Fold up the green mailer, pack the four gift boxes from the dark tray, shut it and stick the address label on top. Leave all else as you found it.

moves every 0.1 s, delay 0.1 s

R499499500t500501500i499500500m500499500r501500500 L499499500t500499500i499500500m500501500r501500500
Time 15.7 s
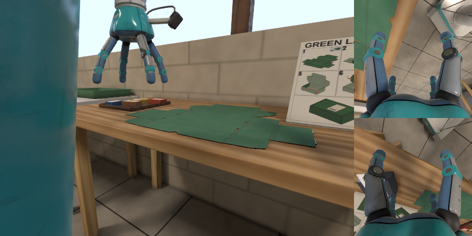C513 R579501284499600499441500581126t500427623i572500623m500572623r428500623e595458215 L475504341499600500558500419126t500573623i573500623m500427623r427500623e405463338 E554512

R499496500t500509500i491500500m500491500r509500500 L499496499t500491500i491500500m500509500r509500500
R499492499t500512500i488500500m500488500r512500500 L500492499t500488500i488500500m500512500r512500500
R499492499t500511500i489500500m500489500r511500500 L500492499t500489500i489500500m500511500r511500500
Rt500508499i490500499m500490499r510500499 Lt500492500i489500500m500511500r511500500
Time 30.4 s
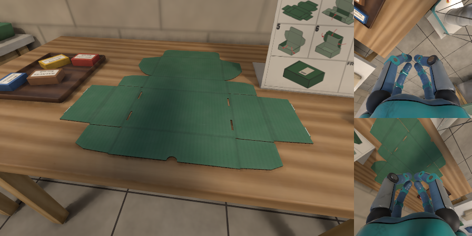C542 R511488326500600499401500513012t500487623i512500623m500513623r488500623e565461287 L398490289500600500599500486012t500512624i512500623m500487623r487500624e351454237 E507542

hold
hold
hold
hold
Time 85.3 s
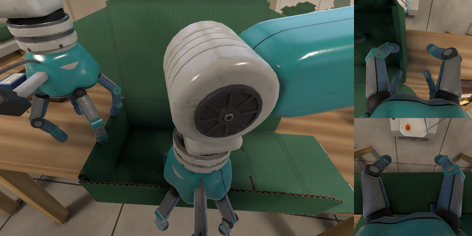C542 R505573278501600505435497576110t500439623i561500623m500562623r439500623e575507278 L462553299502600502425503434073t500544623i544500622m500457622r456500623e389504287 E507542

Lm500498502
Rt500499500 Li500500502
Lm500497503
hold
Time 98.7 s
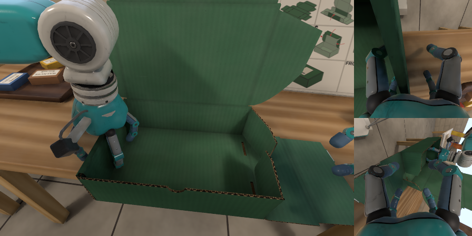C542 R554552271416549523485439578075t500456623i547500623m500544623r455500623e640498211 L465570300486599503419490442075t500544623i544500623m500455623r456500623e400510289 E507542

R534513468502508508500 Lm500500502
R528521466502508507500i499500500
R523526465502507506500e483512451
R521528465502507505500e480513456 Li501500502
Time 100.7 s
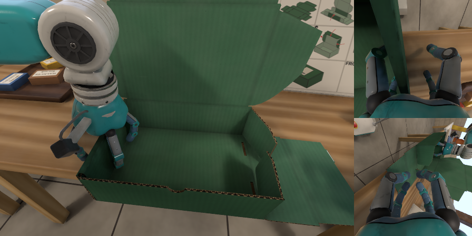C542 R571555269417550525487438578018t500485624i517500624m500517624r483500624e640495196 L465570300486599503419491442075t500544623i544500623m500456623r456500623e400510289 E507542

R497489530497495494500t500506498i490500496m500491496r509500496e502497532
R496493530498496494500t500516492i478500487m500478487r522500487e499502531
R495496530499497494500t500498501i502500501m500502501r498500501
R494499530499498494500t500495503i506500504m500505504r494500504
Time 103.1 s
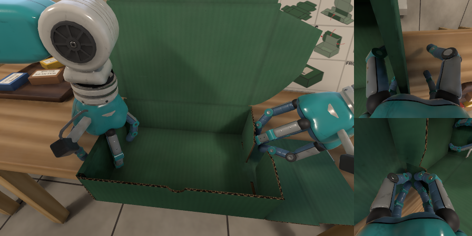C542 R537563298438575522474453585012t500487623i512500623m500513623r487500623e626508243 L465570300486599503419490442075t500544623i544500623m500456623r456500623e400510289 E507542

R462498517500515501500
R470498523500511501500
R482499518500506500500
R493499509m500501500
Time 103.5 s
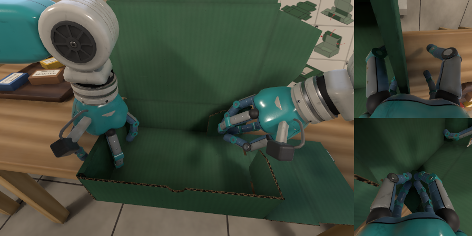C542 R522563305442574534491453588011t500487623i512500623m500512623r487500623e615518248 L465570300486599502419490442075t500544623i544500623m500456623r456500623e400510289 E507542

R499499504
R501499501500499500500m500503501
R514496490501494501500
R528491477501488503500m500504501
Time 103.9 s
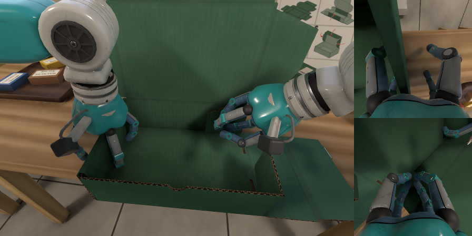C542 R523563306442574534491453588011t500487623i512500623m500511623r487500623e613519249 L465570301486599502419490442074t500544623i545500623m500456623r456500623e400510289 E507542

R533481477502486506500
R530473483503487508500m500501500
R528470486503489510500m500499500
R529473484503491511500
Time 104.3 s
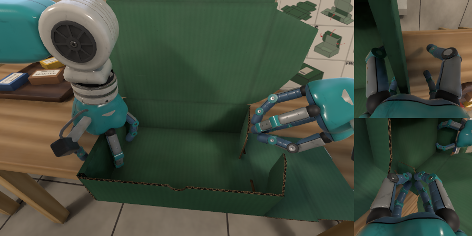C542 R536553296430567524479448583014t500487623i512500623m500514623r487500623e628506242 L464570301486599502419490442074t500544623i545500623m500456623r456500623e400510289 E507542

R533483475503494510500
R536493466503498509500 Lm500500502
R536500461502500509500
R534506460502502508500 Li502500502
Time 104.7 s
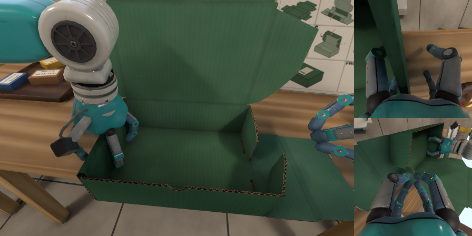C542 R550547284419555522482441579012t500487623i512500623m500513623r487500623e638497224 L464570301486599502419490442074t500544623i545500623m500456623r456500623e400510289 E507542

R530515460503504508500
R525522460503505507500
R524526459502506507500
R523527459502507507500 Lm500499501
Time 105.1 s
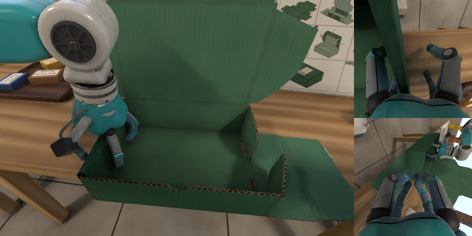C542 R563554266415544530494437577012t500487623i512500623m500513623r487500623e640496198 L464570301486599503419490442074t500544623i544500623m500456623r456500623e400510289 E507542

R523527459502507506500
R521525461502507505500e481509454
R513516476501504504500
hold
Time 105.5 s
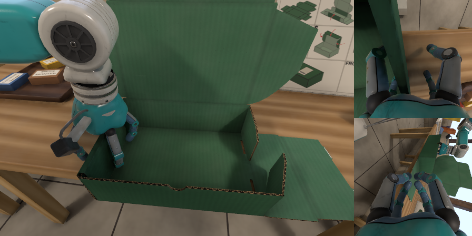C542 R572565249415535540508434575012t500487623i512500623m500513623r487500623e633501175 L464570301486599503419490442074t500544623i544500623m500456623r456500623e400510289 E507542

hold
R499499501
R498503501499501501500t500496500i504500500m500504500r496500500
R493522503494503507500t500488500i513500500m500512500r488500500
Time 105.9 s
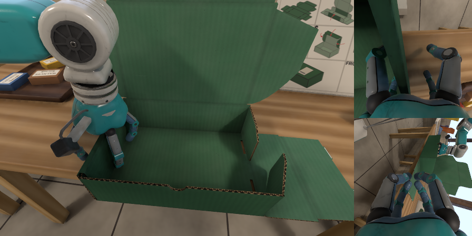C542 R572565249415534540509434575012t500487623i512500623m500513623r487500623e632502173 L465570301486599503419490442074t500544623i544500623m500456623r456500623e400510289 E507542

R487541504488506514500t500480500i521500500m500520500r480500500e476547505
R483548507485507517500t500475500i526500500m500526500r474500500e469553509
R482543511486506515500t500480500i522500500m500522500r477500500e468548513 Lm500499501
R484519521491503509500m500515500e479531515
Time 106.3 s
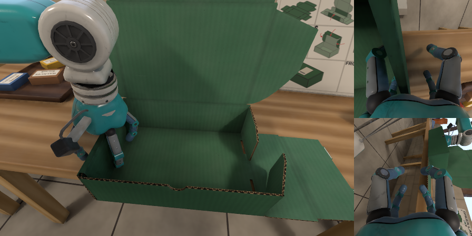C542 R567582251413523543527451583056t500464624i533500624m500533623r467500624e623518175 L464570301486599503419490442074t500544623i544500623m500456623r456500623e400510289 E507542

R486493527e495512514 Lm500499500
R491470520e511492506
R495456508r499500500e520478497
R495450502500496500500i501500500e523473499
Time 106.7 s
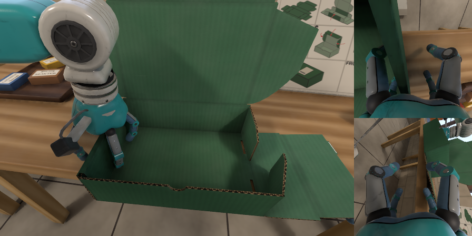C542 R562577259412521542531457585074t500456624i543500623m500543623r456500623e620525180 L464570300486599502419490442074t500544623i545500623m500456623r456500623e400510289 E507542

R492452503502492500500e521475508 Lm500499501
R494464506508488498500
R496478509515485496500
R499490512521484495500m500502500
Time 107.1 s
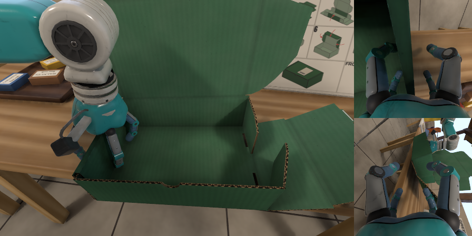C542 R560560260407521532518450585073t500456624i544500623m500543623r456500623e628515182 L464570301486599502419490442074t500544623i544500623m500456623r456500623e400510289 E507542

R501497513523484495500 L496512500i502500502
R501499513524484495500m500503500 Lm500498502
R500499516523484495500
R497499529518486496500m500504500
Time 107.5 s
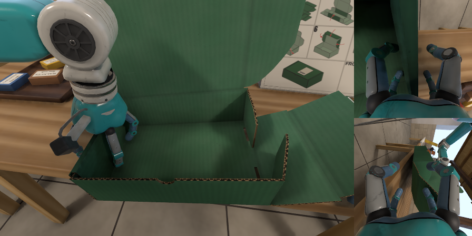C542 R560559265403520516495423564073t500456624i544500623m500542623r456500623e627519191 L464570301486599502419490442074t500544623i544500623m500456623r456500623e400510289 E507542

R492499540510489497500e494513549
R485500542498496499500m500505500e493510546 Lm500497502
R480501536488503500500e492507535
R476501528484506500500m500505500 Lm500496502
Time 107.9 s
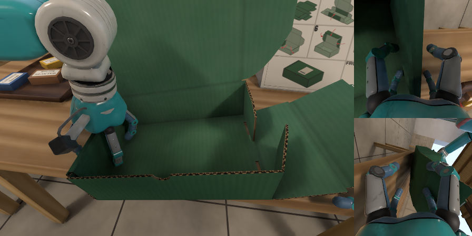C542 R556559280402521506486419557073t500456624i544500623m500543623r456500623e625524209 L464569301487599503419491442073t500544623i544500623m500457623r456500623e400510289 E507542

R475500521485507499500m500505500
R471495518490506495500 Lm500495502
R468489516495503492500
R470486511497500487500 Lm500494502
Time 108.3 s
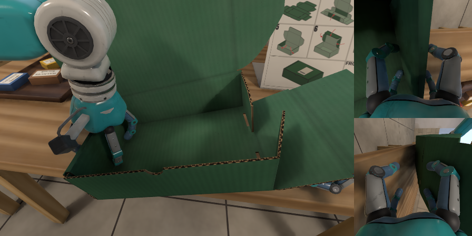C542 R545558289404526511489431572076t500456624i544500623m500546623r456500623e622526218 L464569301487599503419491442072t500544623i544500623m500458623r456500623e399510289 E507542

R475487506498500483500 Lm500493502
R482489503499500482500m500501501 Li504500502m500492502
R486491502498500482500e509470532
R489493502498500482500m500500501 Lm500491502
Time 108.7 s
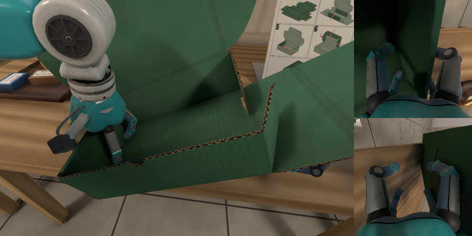C542 R535554291413549510473438574077t500456624i544500623m500546623r456500623e626518230 L464569301487599504419491442071t500544623i542500623m500459623r456500623e399510289 E507542

R491495502498500481500m500499500 Li506500503m500490502
R493497502497500481500 Lm500489502
R493497503497500481500 Li508500502m500488502
R493499502498500481500m500499500 Lm500487502
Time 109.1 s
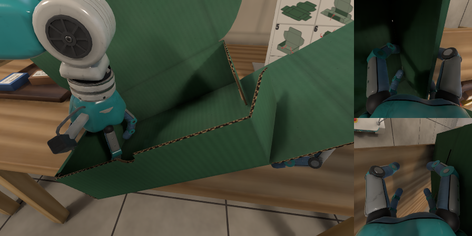C542 R532553292430571508457450576076t500456624i544500623m500546624r456500623e626507243 L464569301487599503419491441071t500544623i541500623m500459622r456500623e399510289 E507542

R494500502498500481500m500499500 Li509500502
R495501502498500481500m500499499 Li510500502m500486502
R495502502498500481500 Lm500485502
R495503501497500481500 Li511500503m500484502
